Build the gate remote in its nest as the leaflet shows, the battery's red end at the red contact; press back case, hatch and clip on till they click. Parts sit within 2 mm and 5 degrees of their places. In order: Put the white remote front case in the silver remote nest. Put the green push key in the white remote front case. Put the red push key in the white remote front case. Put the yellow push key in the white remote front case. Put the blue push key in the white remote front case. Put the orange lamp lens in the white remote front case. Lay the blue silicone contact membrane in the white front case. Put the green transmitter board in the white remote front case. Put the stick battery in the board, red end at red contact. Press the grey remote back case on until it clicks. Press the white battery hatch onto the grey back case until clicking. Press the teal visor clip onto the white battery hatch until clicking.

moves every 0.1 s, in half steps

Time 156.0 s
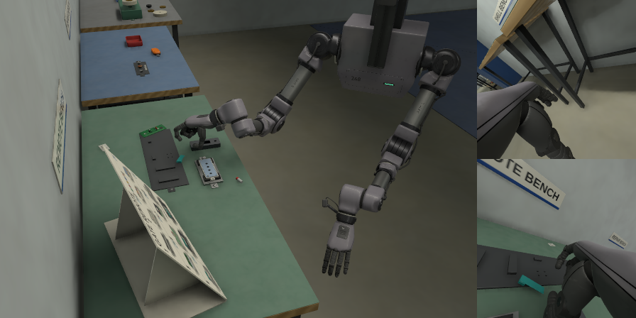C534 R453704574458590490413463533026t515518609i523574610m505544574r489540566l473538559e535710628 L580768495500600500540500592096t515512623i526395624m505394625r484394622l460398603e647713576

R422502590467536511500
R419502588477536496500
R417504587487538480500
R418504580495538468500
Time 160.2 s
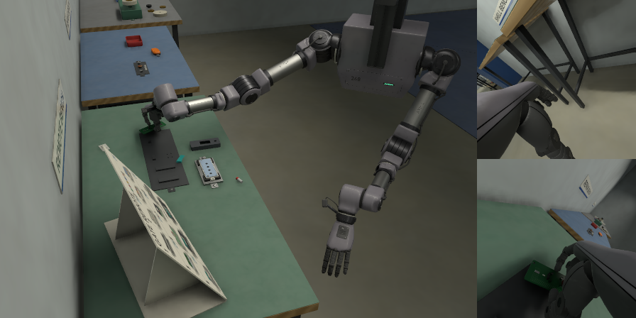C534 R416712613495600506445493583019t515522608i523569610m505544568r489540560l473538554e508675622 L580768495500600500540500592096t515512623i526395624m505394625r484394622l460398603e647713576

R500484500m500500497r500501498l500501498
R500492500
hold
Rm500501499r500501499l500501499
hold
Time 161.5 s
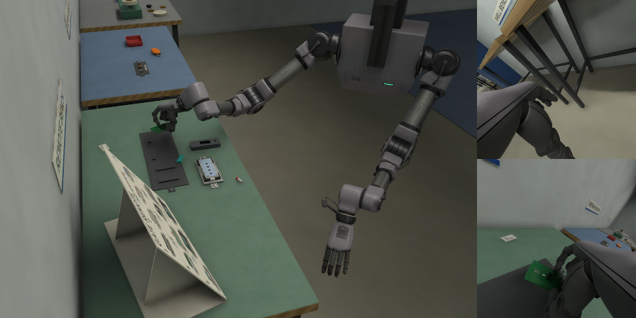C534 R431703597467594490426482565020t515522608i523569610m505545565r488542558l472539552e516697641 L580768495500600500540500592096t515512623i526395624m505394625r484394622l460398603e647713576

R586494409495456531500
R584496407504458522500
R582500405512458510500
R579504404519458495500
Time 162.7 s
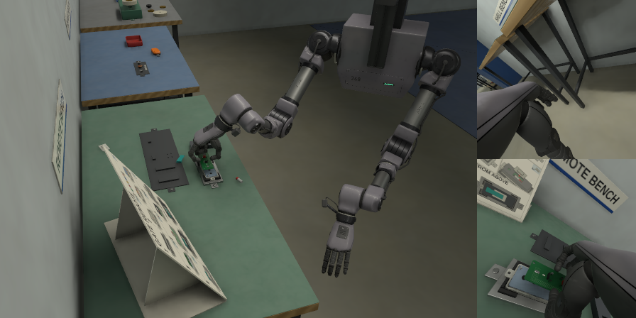C534 R473708549496600496401496486020t515522608i523569610m505545565r488542558l472539552e540704610 L580768495500600500540500592096t515512623i526395624m505394625r484394622l460398603e647713576

R514514484
R507506491
R502502498
R500500500
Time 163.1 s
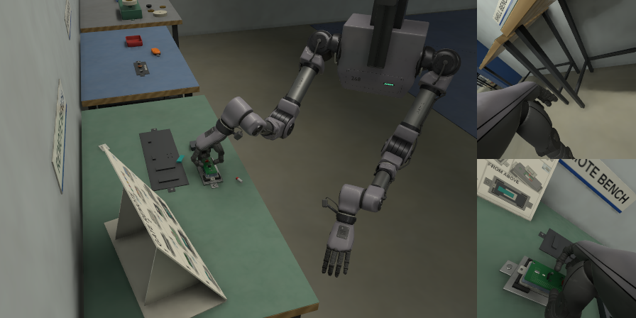C534 R475710546499600497401498484020t515522608i523569610m505545565r488542558l472539552e542704608 L580768495500600500540500592096t515512623i526395624m505394625r484394622l460398603e647713576

hold
R500502500
R500506500
R500508500
R500508500
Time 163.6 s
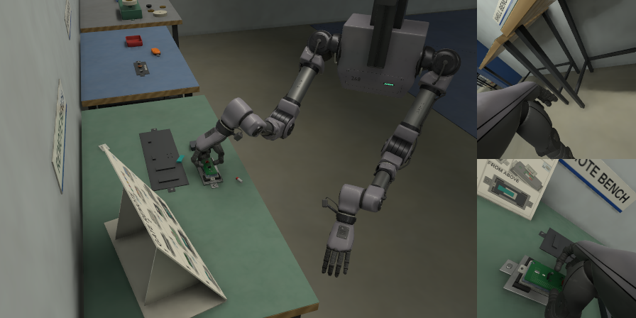C534 R475711546499600497401498484020t515522608i523569610m505545565r488542558l472539552e542704609 L580768495500600500540500592096t515512623i526395624m505394625r484394622l460398603e647713576

R500508500
R500506500
R500504500
R500504500
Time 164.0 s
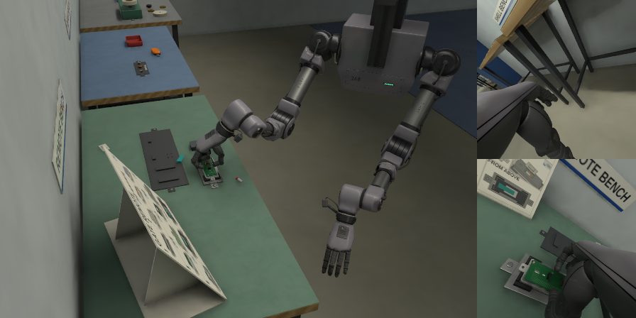C534 R475712546499600497401498484020t515522608i523569610m505545565r488542558l472539552e542705609 L580768495500600500540500592096t515512623i526395624m505394625r484394622l460398603e647713576

R500502500
hold
hold
hold
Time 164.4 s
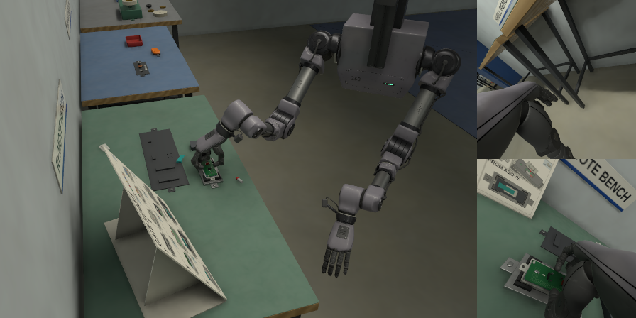C534 R475712546499600497401498484020t515522608i523569610m505545565r488542558l472539552e542705609 L580768495500600500540500592096t515512623i526395624m505394625r484394622l460398603e647713576

hold
Rt500503499i500497499
Rt500501500i500499500
Rt500499500i500501500
hold
Rt500498500i500502500
Rt500496500i500505500m500499504r500499503l500499503
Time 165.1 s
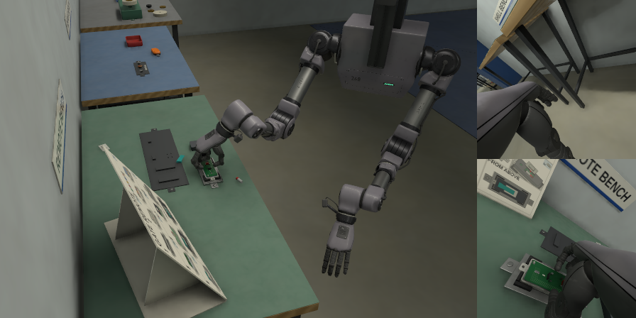C534 R475712546499600497401498484021t515521608i523570610m505545565r488542558l472539552e542705609 L580768495500600500540500592096t515512623i526395624m505394625r484394622l460398603e647713576

Rm500499507r500499505l500499505
Rm500499507r500499506
Rm500500505r500499505l500499504
Rm500500503l500499503
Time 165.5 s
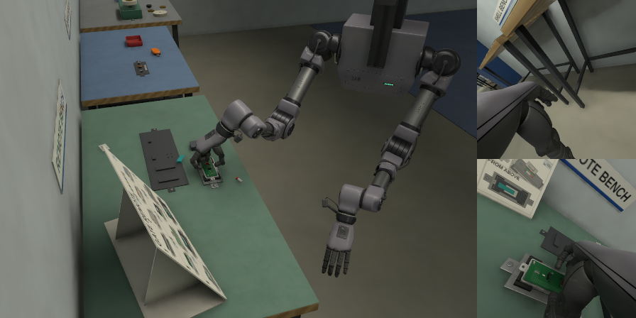C534 R475712546499600497401498484026t515518608i523574610m505544572r489540564l473538557e542705609 L580768495500600500540500592096t515512623i526395624m505394625r484394622l460398603e647713576

R500498500i500500499r500500502
R500496500m500500501
R500490500
R500486500
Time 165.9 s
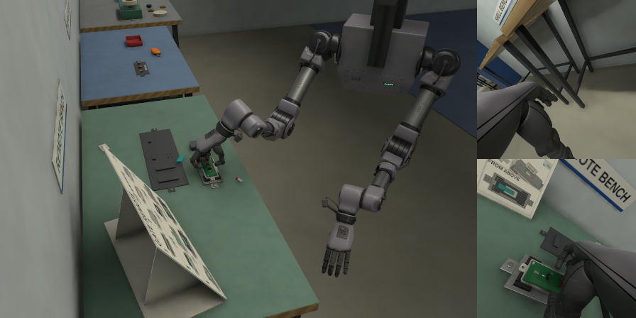C534 R475711546499600497401498484026t515518608i523574609m505544574r489540566l473537559e542705609 L580768495500600500540500592096t515512623i526395624m505394625r484394622l460398603e647713576

R500482500
R500480500
R506478497498498502500
R521478490493492505500
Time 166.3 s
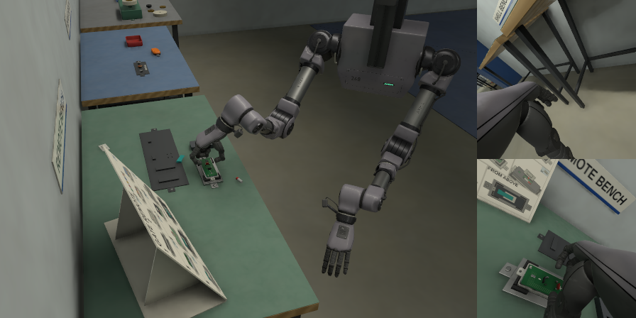C534 R476707546498600496401497483026t515518608i523574609m505544574r489540566l473537559e542703608 L580768495500600500540500592096t515512623i526395624m505394625r484394622l460398603e647713576

R542484483489484510500
R563492475488478512500
R576498467492474511500
R577506463503474504500
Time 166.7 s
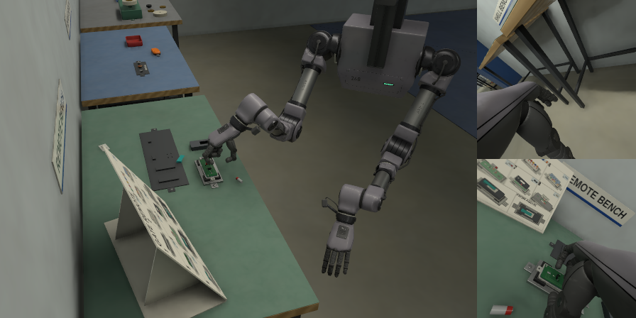C534 R488704541491599488406488469026t515518608i523574609m505544574r489540566l473537559e552709608 L580768495500600500540500592096t515512623i526395624m505394625r484394622l460398603e647713576

R565512465513476494500
R550516471516478489500
R537520480516482489500
R524524488511488492500
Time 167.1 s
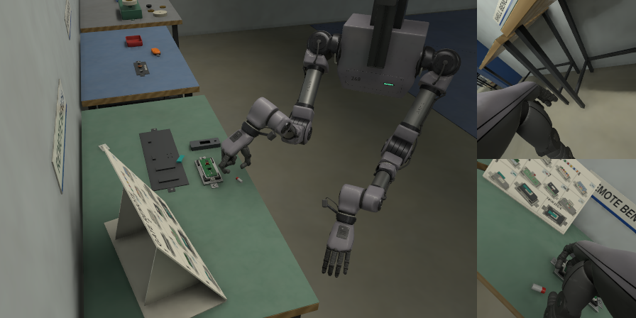C534 R499708535498600497411497454026t515518608i523574609m505544574r489540566l473537559e559708602 L580768495500600500540500592096t515512623i526395624m505394625r484394622l460398603e647713576

R515518491505494495500
R508510497
hold
hold
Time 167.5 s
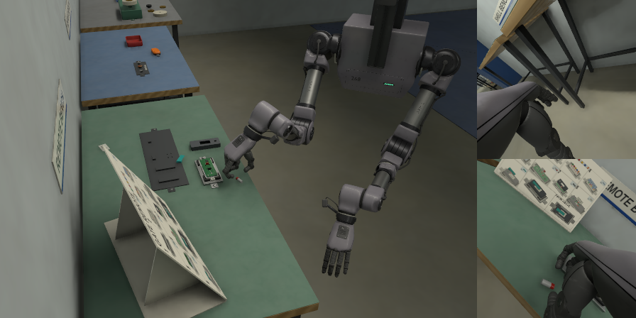C534 R502710534500600500413500451026t515518608i523574609m505544574r489540566l473537559e561708601 L580768495500600500540500592096t515512623i526395624m505394625r484394622l460398603e647713576

hold
R498504500t501504500i500498500
R498508500t500507500i499494500
R500512500t500510500i499491500
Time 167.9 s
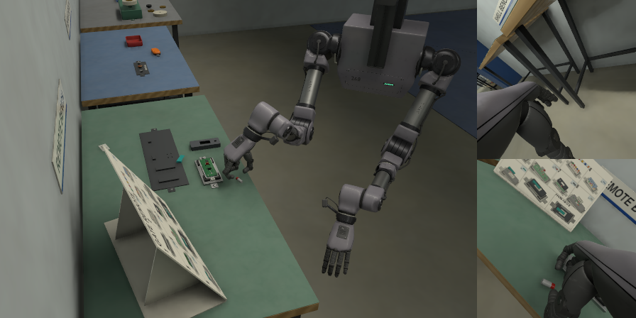C534 R501712534500600500413500452020t515522608i523570609m505544574r489540566l473537559e561708602 L580768495500600500540500592096t515512623i526395624m505394625r484394622l460398603e647713576

R500512500t500502500i500499500
R500512498500498498500t501502499i500499499m500500498r500500498l500500499
R500512500t500497500i500498500m500500501r500500501l500500501
R500512500t500501500i500496500m500500501r500500501
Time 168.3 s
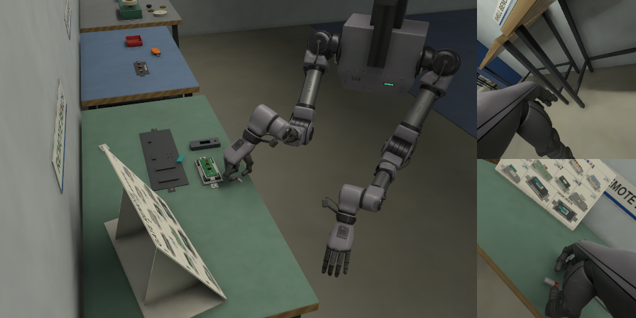C534 R501714534501600500413500451016t516524608i523567609m505544574r489540566l473537559e561709603 L580768495500600500540500592096t515512623i526395624m505394625r484394622l460398603e647713576

R500514500t500503501i500496501l500500501
R500512500t500504500
R500508500t500504500
Rt500500499i500498499m500500499r500500499l500500499
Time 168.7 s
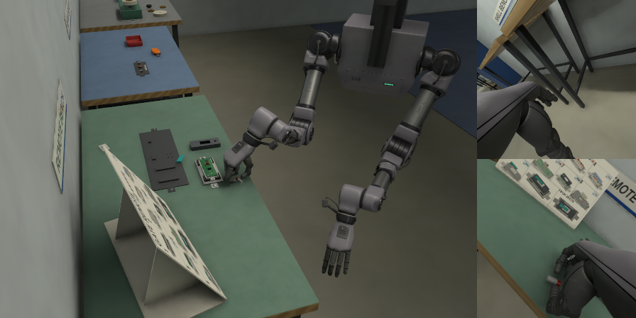C534 R501716534501600500413500451010t516528609i522564610m505544574r489540566l473537560e561710604 L580768495500600500540500592096t515512623i526395624m505394625r484394622l460398603e647713576

Rt500502499i499495498m500500497r500500497l500500498
Rt500501500i500501500m500499500r500499500l500500499
Rt500501500i500499500m500500501r500500501
Ri500500501l500500501
Rt500504500i500496500
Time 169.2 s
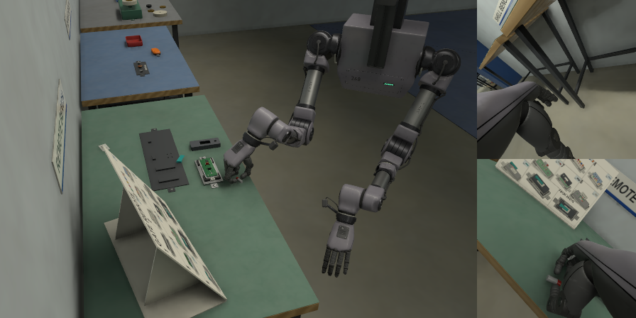C534 R502716534501600500413500451008t516529608i522562609m505543574r489540566l473537559e561710604 L580768495500600500540500592096t515512623i526395624m505394625r484394622l460398603e647713576

Rt500505500i500496500
Ri500495500
Rt500503500i500496500
Rt500502500i500496500
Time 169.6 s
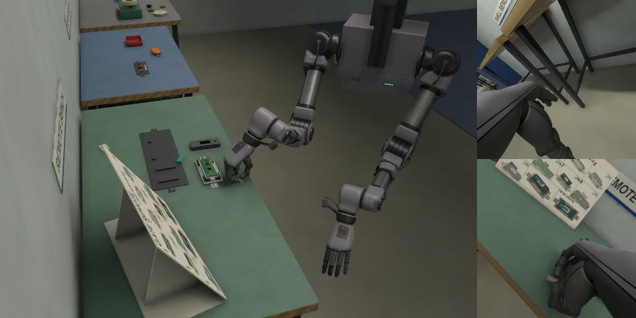C534 R502716534501600500413500451001t516534608i522556609m505544574r489540566l473537559e561710604 L580768495500600500540500592096t515512623i526395624m505394625r484394622l460398603e647713576

Rt500503500i500495500
Rt500503500i500495500
Rt500500499i500499499
Rt501503498i500498497m500500497r500500498l500500498
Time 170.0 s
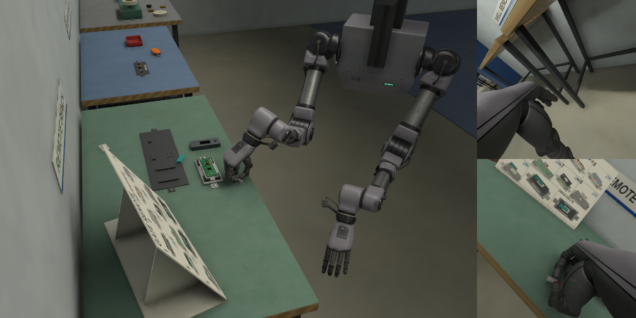C534 R501716534501600500413500451000t515535609i521554610m505544574r489540566l473537559e561710604 L580768495500600500540500592096t515512623i526395624m505394625r484394622l460398603e647713576

Rr500500497
R500494500t501505498i500496498m500500497l500500497
R500486500t500504499m500500497r500500497
R500482500m500500497r500500497l500500498
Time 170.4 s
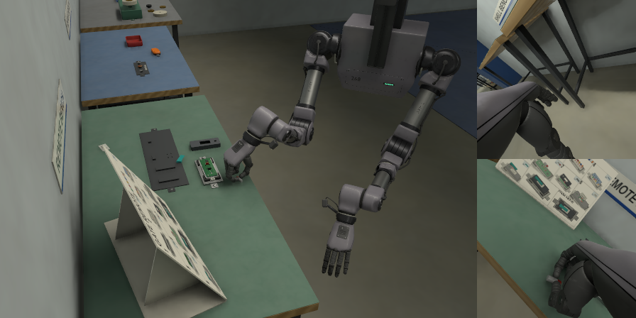C534 R502715534501600500413501451000t516535608i522554609m505544570r489540563l473537556e561709603 L580768495500600500540500592096t515512623i526395624m505394625r484394622l460398603e647713576

R500480500m500500497l500501498
R500480500m500500497r500501498
R500480500
R498486500
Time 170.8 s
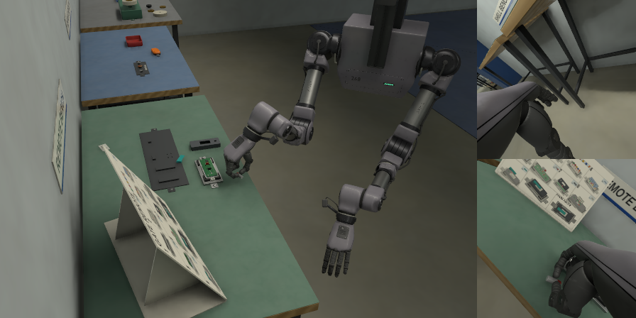C534 R502711534501600500413500451000t515535609i521554610m505544567r488541560l473538555e560708602 L580768495500600500540500592096t515512623i526395624m505394625r484394622l460398603e647713576

Rt501504498r500501499l500501499
R500500500
hold
R498498500500502502500
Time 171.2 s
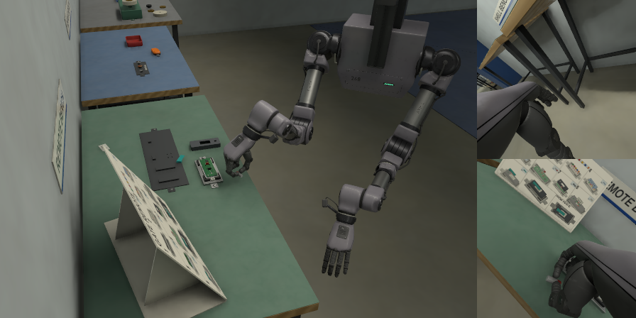C534 R501710534501600500413500451000t515535609i521554610m505544566r488542559l473539554e560708601 L580768495500600500540500592096t515512623i526395624m505394625r484394622l460398603e647713576

R489488506497506505500
R476480514489512508500
R454478526482520511500
R437482535480526511500
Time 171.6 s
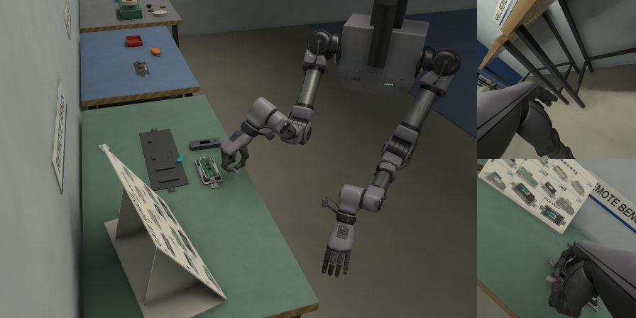C534 R496707536495600492409492459000t515535609i521554610m505544566r488542559l472539554e557709604 L580768495500600500540500592096t515512623i526395624m505394625r484394622l460398603e647713576

R427490538488528504500
R425496537499528496500
R432502529510524488500
R447506521516520485500
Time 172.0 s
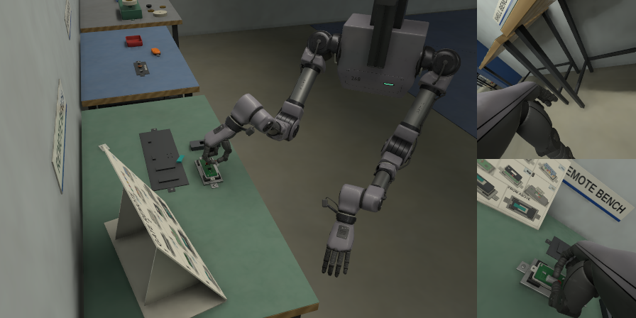C534 R480706544495600492403494478000t515535608i521554610m505544566r488542559l472539554e545706608 L580768495500600500540500592096t515512623i526395624m505394625r484394622l460398603e647713576

R464508514513516490500
R477510510509510492500
R489508506
R496502503
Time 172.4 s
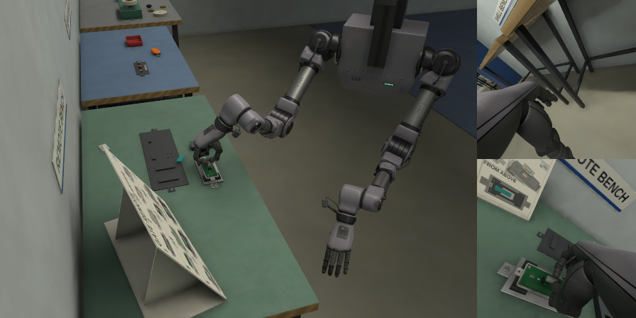C534 R475708547501600499401501486000t515535608i521554610m505544566r488542559l472539554e540702607 L580768495500600500540500592096t515512623i526395624m505394625r484394622l460398603e647713576

hold
hold
R502506498500502502500
R502510498
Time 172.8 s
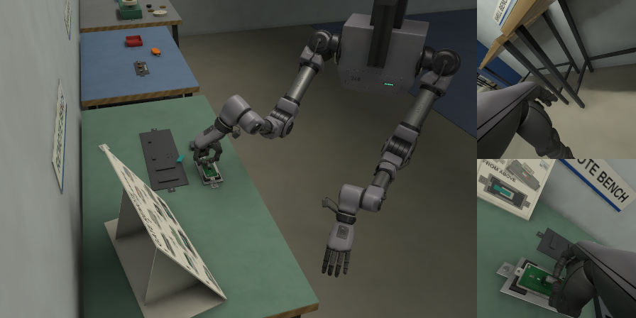C534 R475708547500600499401500486000t515535608i521554610m505544566r488542559l472539554e541702607 L580768495500600500540500592096t515512623i526395624m505394625r484394622l460398603e647713576

R502512500
R500508500
hold
R500504500
hold
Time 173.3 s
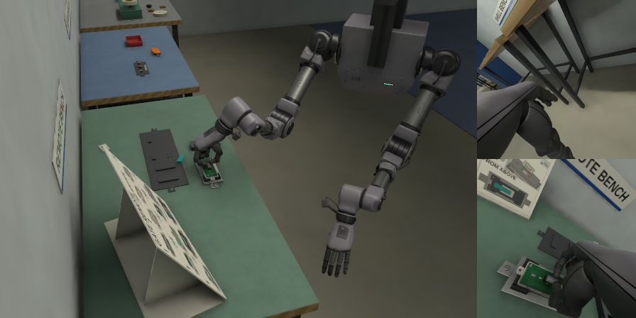C534 R475710547500600499401500486000t515535608i521554609m505544566r488542559l472539554e541703607 L580768495500600500540500592096t515512623i526395624m505394625r484394622l460398603e647713576

hold
R502506500500508500500t502508497i500494497
R502508502500512500500t502512495i499490494
R502512502500510498500t503514494i499488493m500501498r500500498l500500499
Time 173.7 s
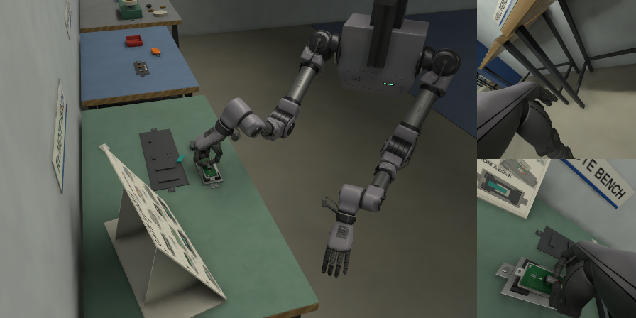C534 R475710547500600498400500492000t515535608i521554609m505544566r488542559l472539554e542703606 L580768495500600500540500592096t515512623i526395624m505394625r484394622l460398603e647713576

R502518502l500501498
R502520502m500501498r500501498
R503520504m500500498l500501498
R505522503502500500500
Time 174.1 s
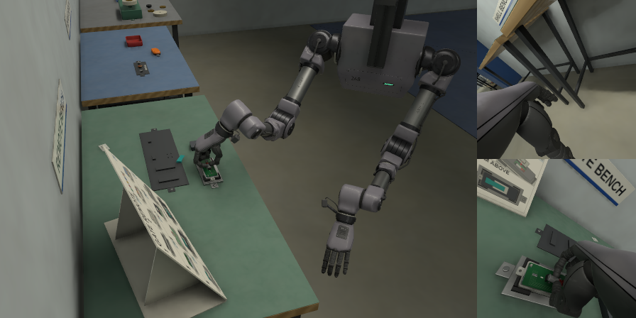C534 R475712547500600498400500493000t515536607i521553609m505545564r488543557l472540551e542703607 L580768495500600500540500592096t515512623i526395624m505394625r484394622l460398603e647713576

R505522503
R505524503
R505528505
hold
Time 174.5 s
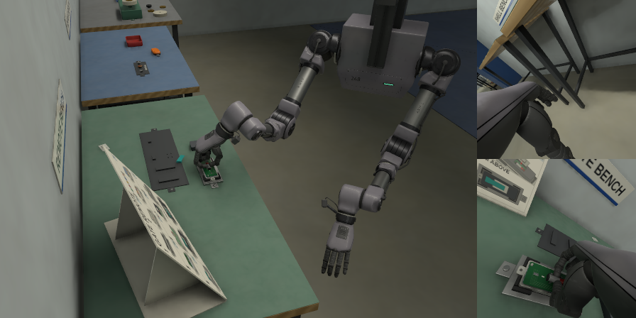C534 R475712546499600498400499493000t515536606i521553608m505545563r488543557l472540551e543704607 L580768494500600500540500592096t515512623i526395624m505394625r484394622l460398603e647713576

hold
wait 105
R505516503t501507498i499493497
R503506504t500501500i500499500
R502498502t500499500i500500499
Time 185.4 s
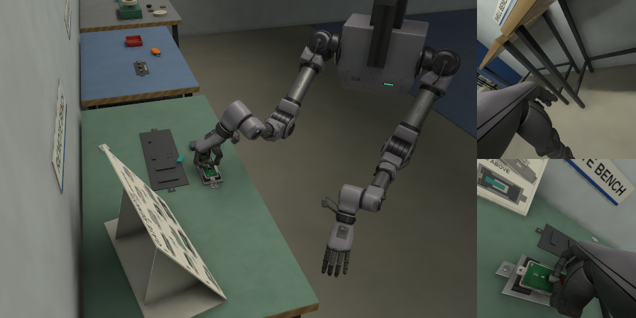C534 R475712547500600498400500493000t514535607i521554609m505545563r488543557l472540551e542703607 L580768495500600500540500592096t515512623i526395624m505394625r484394622l460398603e647713576

R500492502i500501500
R500492500t500499500
R498492498t500499500i500501500
R500488498t500498500i500502500
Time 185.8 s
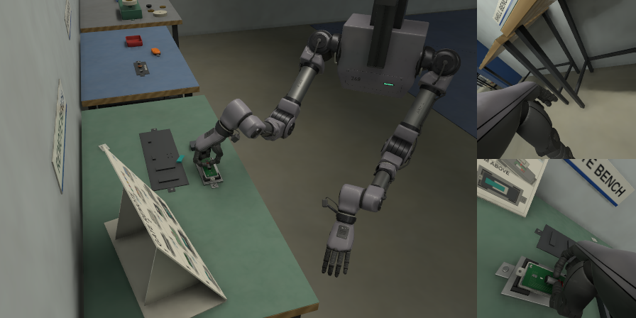C534 R475710547501600499400500493001t514534607i522555609m505545563r488543557l472540551e542702606 L580768495500600500540500592096t515512623i526395624m505394625r484394622l460398603e647713576

R500482500t501498500i501505500m500499504r500499503l500499503
R500476500t501498501i500504501m500499507r500499505l500499504
R498474502500498500500t501500502i500503501m500498507r500499505l500499504
R495482505498488500500m500500506r500499505l500499504
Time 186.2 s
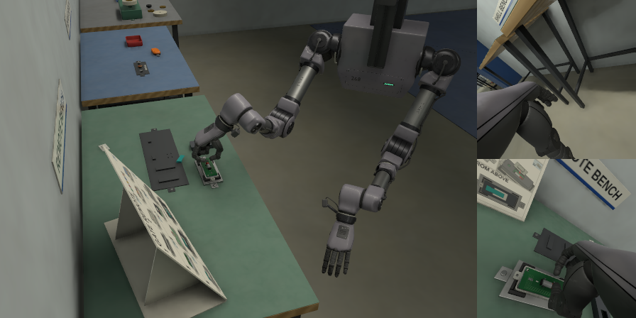C534 R475705547500600499400500491004t515532608i522560609m505543570r488542562l473539555e541701605 L580768495500600500540500592096t515512623i526395624m505394625r484394622l460398603e647713576

R491490508498476498500t500500501i500501500m500500504r500498504l500499504
R490496512496462499500m500501503r500498503l500499504
R486496516494450499500r500499502
R486496525492440499500l500499501
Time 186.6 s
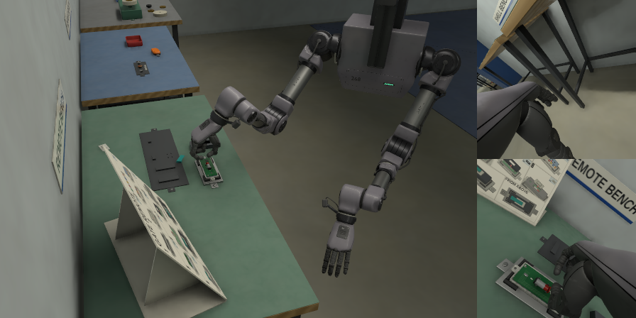C534 R473704549502600496408500461005t515532608i522560609m505544574r489540566l473538559e535702613 L580768495500600500540500592096t515512623i526395624m505394625r484394622l460398603e647713576

R483494533490434502500m500500501
R481494546490432502500
R481494554492432501500
R482496564496430499500
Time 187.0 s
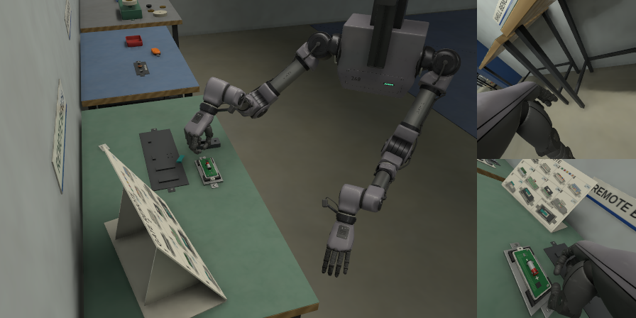C534 R469703559503600492438496422005t515532608i522560609m505543574r489540566l473537559e518699640 L580768495500600500540500592096t515512623i526395624m505394625r484394622l460398603e647713576

R485500571497430496500
R488504577499432492500
R491506579502438489500
R493508570504446487500
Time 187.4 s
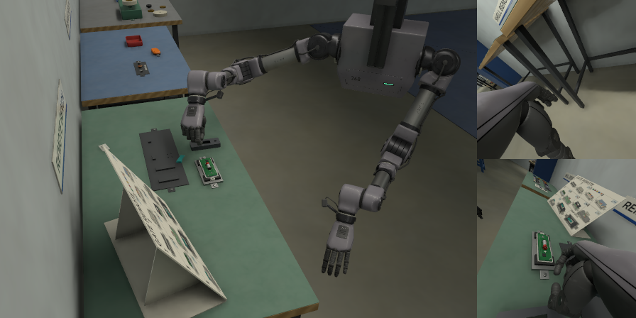C534 R467704576511599497481499402005t515532608i522560609m505543574r489540566l473537559e504676669 L580768495500600500540500592096t515512623i526395624m505394625r484394622l460398603e647713576

R498512559506452487500
R504516548506460489500
R506516537505468491500
R509516527503480493500
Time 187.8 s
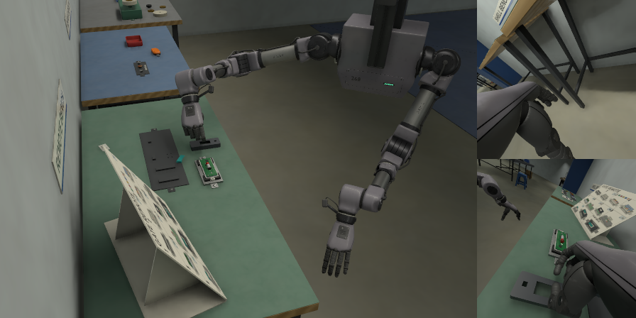C534 R468707585518598504509503400005t515532608i522560609m505543574r489540566l473537559e502669673 L580768495500600500540500592096t515512623i526395624m505394625r484394622l460398603e647713576

R509514519501488496500
R506508511
R501502504
hold
hold
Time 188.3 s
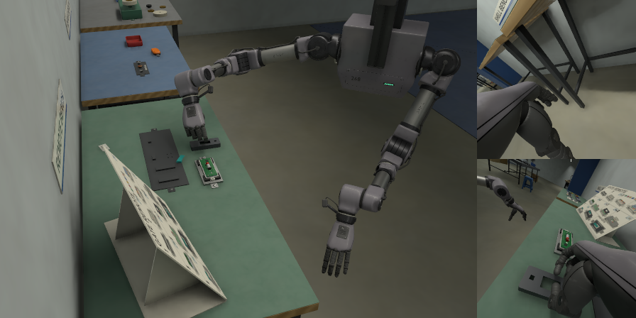C534 R469709587519598505512503401005t515532608i522560609m505543574r489540566l473537559e502667674 L580768495500600500540500592096t515512623i526395624m505394625r484394622l460398603e647713576

R500504500t500496500i500504500
R500506500t501493500i501507500
R500506500t500490501i501510500
R500506500t500489500i501511500
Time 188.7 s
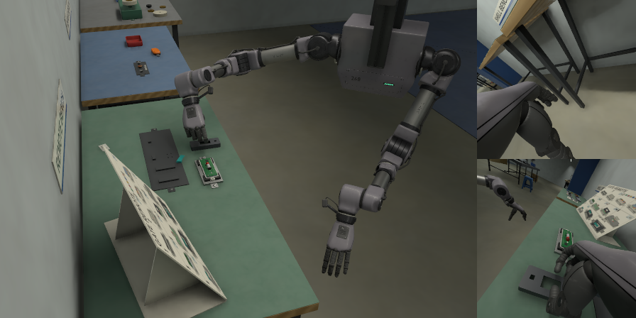C534 R469710587519598505512503401014t516526609i523567609m505543574r489540566l473537559e502668674 L580768495500600500540500592096t515512623i526395624m505394625r484394622l460398603e647713576

R500506500t500489501i501511501
R498506502t500491502i501509503
R498506502
R500506500
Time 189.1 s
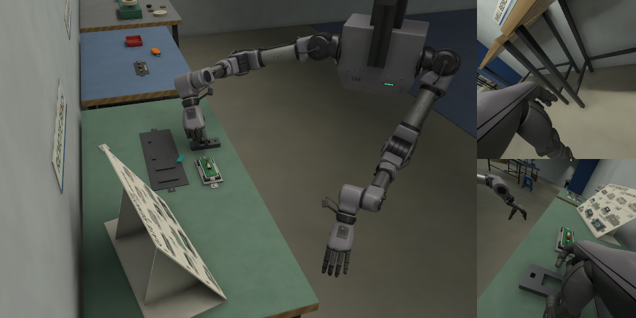C534 R469711588519598505512503401032t515514611i524579612m505543574r489540566l473537559e502668674 L580768495500600500540500592096t515512623i526395624m505394625r484394622l460398603e647713576

R500506500
R500506500
R500504500
R500506500
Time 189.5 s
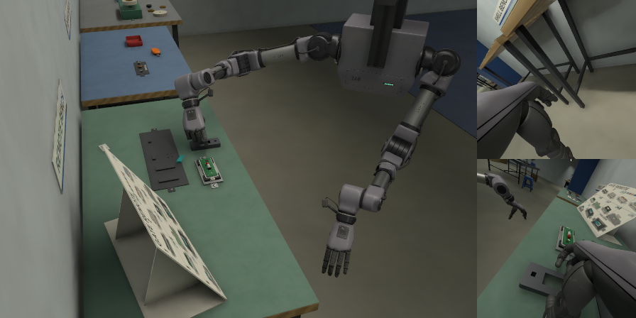C534 R469712588519598505512503401033t515513611i524580612m505543574r489540566l473537559e502669674 L580768495500600500540500592096t515512623i526395624m505394625r484394622l460398603e647713576

R500510500
R500516500
R500516500
R500514500
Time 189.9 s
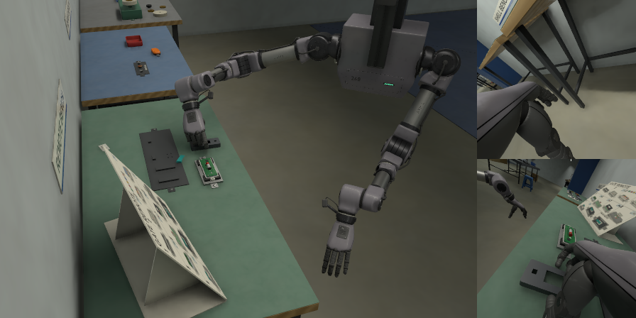C534 R469715588519598505512503401033t515513611i524580612m505543574r489540566l473537559e503671674 L580768495500600500540500592096t515512623i526395624m505394625r484394622l460398603e647713576

R500510500
R500506500
hold
hold
